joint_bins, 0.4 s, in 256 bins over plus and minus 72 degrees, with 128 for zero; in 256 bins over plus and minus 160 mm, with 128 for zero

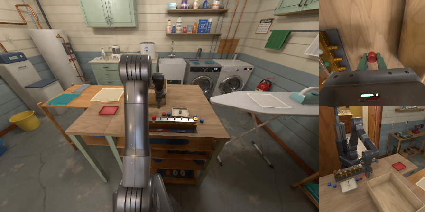R joints 22 39 68 0 73 92, 559 -267 923, -1 1 -100, 92 -40 -1, 27. Torso joints 357. Base. Camera -85 -32 1415, 76 -28 -58, -35 -94 0

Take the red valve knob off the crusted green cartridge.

128 133 133 128 118 128 1 128 128 128 128
